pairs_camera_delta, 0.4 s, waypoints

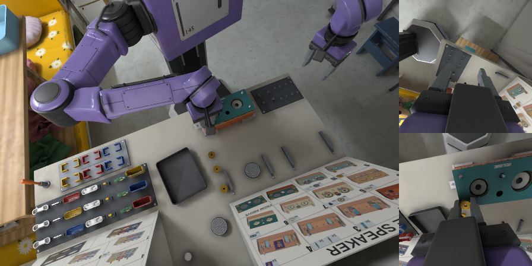R 26 -40 663, 11 36 93, 92 -39 4, 24. L 371 -205 622, 11 36 93, 58 74 -35, 63. Base. Camera 685, -11 -36 -93

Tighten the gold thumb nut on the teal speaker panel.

R: position x=+0 y=+1 z=+1 rotation rx=+7.4 ry=+24.3 rz=+62.7 grip=-24 | L: position x=+0 y=+0 z=+0 rotation rx=-0.3 ry=+0.0 rz=+0.0 | base forward=+0 left=+0 turn_left=+0.1
